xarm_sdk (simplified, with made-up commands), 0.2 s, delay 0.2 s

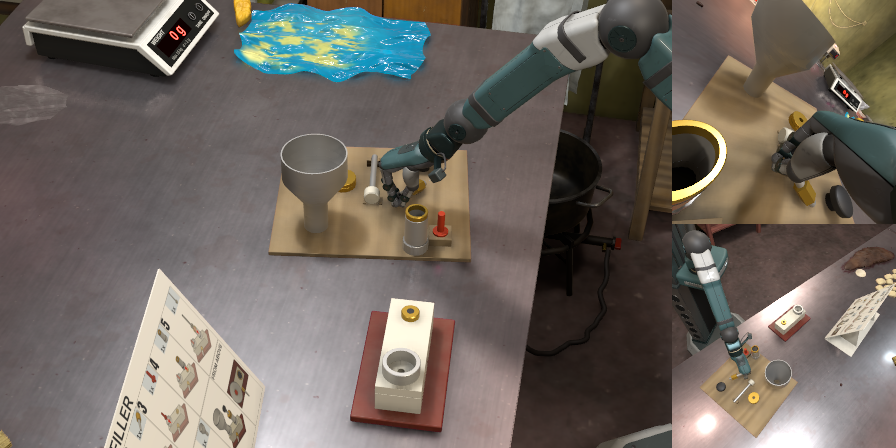R 478 -472 32, 1 0 -100, 64 -77 0, 0, tips 14 42 124, 21 51 125, 4 49 125. Base. Camera 1096 990 1334, -24 -72 -65, -94 33 -1
arm.set_servo_cartesian([478.5, -472.4, 32.1, 179.8, -0.4, 39.6])
arm.set_gripper_position(0)
arm.move_thumb(14.5, 42.2, 123.6)
arm.move_index(20.6, 50.8, 125.4)
arm.move_middle(4.1, 49.2, 124.7)
base.move(0.0, 0.0, 0.0)

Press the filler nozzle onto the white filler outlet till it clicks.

arm.set_servo_cartesian([477.3, -473.2, 27.2, 179.9, -1.7, 37.4])
arm.move_thumb(15.5, 50.2, 121.6)
arm.move_index(20.1, 44.8, 123.0)
arm.move_middle(4.3, 47.1, 123.2)
